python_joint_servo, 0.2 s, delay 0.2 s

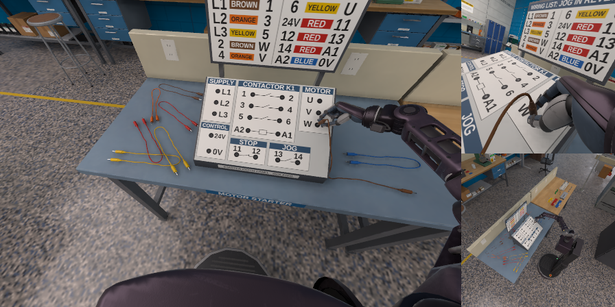R joints 64 59 -70 67 142 -48 -49, 583 -258 169, 7 57 -82, 80 46 39, 2, tips 12 29 105, 14 49 106, 5 38 52, -9 36 47, -18 35 43. Torso joints 722. Base. Head 6 55. Camera 123 5 583, 57 7 -82, 11 -99 0
arm.servo_j([1.123, 1.023, -1.226, 1.169, 2.473, -0.838, -0.862])
arm.gripper.move(0.002)
arm.move_thumb(0.012, 0.029, 0.105)
arm.move_index(0.014, 0.049, 0.106)
arm.move_middle(0.005, 0.038, 0.052)
arm.move_ring(-0.009, 0.036, 0.047)
arm.move_little(-0.018, 0.035, 0.043)
torso.move(0.722)
base.move(0.000, 0.000, 0.000)
head.move(0.113, 0.954)

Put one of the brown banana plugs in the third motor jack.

arm.servo_j([1.112, 1.007, -1.220, 1.142, 2.477, -0.844, -0.880])
arm.gripper.move(0.000)
arm.move_thumb(0.014, 0.040, 0.101)
arm.move_index(0.015, 0.039, 0.103)
